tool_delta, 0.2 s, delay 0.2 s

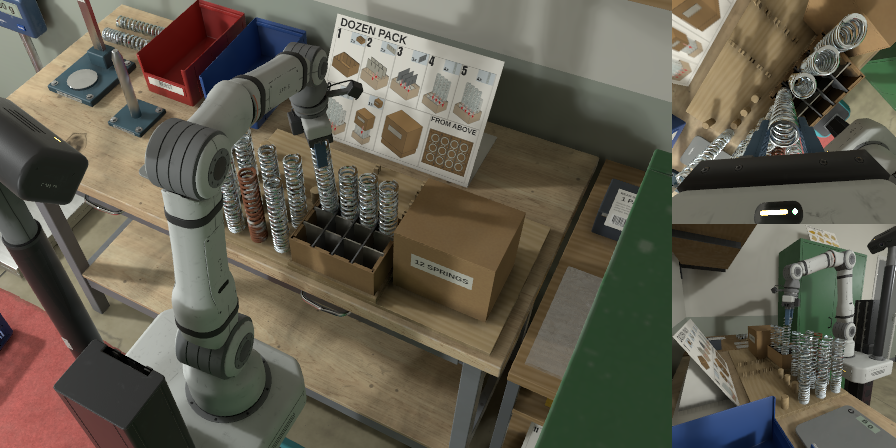R -83 1041 1052, 5 100 2, 28 0 -96, 39. Base. Camera 1300, -4 77 64, 100 5 0

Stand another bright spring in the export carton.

R507501542500495500492
